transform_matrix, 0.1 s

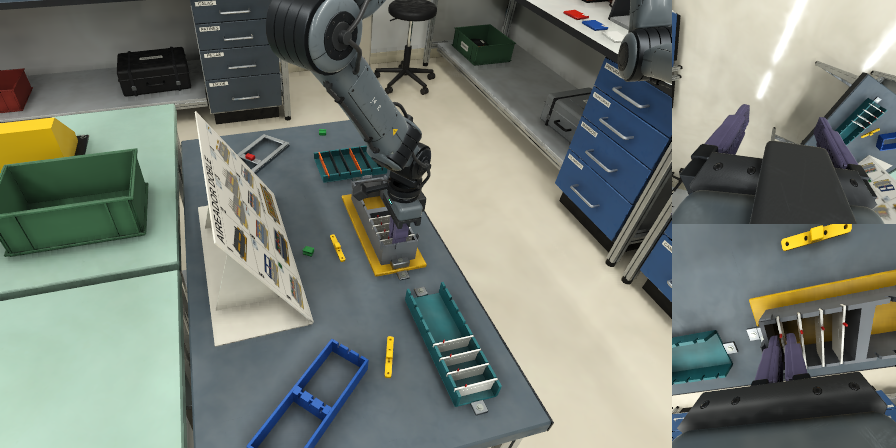R 82 -337 914, 0 0 -100, -95 32 0, 10. L 461 -53 1154, 0 0 -100, 0 -100 0, 94. Base. Camera 625 -867 1631, -61 42 -67, 55 83 1
right matrix: -0.322 -0.947 0.003 0.082 -0.947 0.322 0.001 -0.337 -0.002 -0.002 -1.000 0.914; gripper: 0.010
left matrix: 1.000 0.000 0.000 0.461 0.000 -1.000 0.000 -0.053 0.000 0.000 -1.000 1.154; gripper: 0.094
base: 0.000 0.000 0.000

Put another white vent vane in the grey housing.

right matrix: -0.323 -0.947 0.002 0.082 -0.947 0.323 -0.001 -0.337 0.001 -0.002 -1.000 0.913; gripper: 0.014
